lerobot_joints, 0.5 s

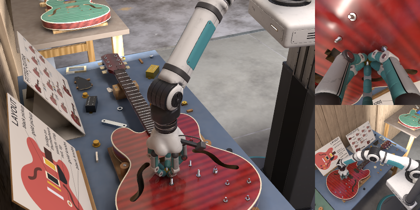R joints -40 71 61 0 48 38, 577 439 78, 0 0 -100, 100 4 0, 14, tips 0 -15 146, 14 -5 147, 9 12 146, -9 12 146, -14 -5 146. Torso joints 884. Base. Camera 691 1168 802, -11 -82 -56, -99 15 -3
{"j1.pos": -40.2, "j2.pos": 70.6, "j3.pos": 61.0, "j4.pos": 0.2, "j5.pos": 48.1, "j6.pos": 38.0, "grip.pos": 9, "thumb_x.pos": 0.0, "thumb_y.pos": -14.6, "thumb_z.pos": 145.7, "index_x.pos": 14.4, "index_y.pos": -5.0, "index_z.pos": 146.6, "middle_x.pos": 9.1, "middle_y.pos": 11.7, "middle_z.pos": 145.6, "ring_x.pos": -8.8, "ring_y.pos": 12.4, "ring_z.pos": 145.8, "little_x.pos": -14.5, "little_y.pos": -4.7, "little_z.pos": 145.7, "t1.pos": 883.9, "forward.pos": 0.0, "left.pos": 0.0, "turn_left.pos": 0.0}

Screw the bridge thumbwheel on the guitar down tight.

{"j1.pos": -40.1, "j2.pos": 70.8, "j3.pos": 60.6, "j4.pos": 0.2, "j5.pos": 48.6, "j6.pos": 99.7, "grip.pos": 0, "thumb_x.pos": 0.0, "thumb_y.pos": -9.6, "thumb_z.pos": 143.1, "index_x.pos": 5.5, "index_y.pos": -1.9, "index_z.pos": 141.7, "middle_x.pos": 4.6, "middle_y.pos": 6.0, "middle_z.pos": 142.0, "ring_x.pos": -4.5, "ring_y.pos": 5.5, "ring_z.pos": 141.5, "little_x.pos": -7.5, "little_y.pos": -4.1, "little_z.pos": 142.5, "t1.pos": 884.0, "forward.pos": 0.0, "left.pos": 0.0, "turn_left.pos": 0.0}
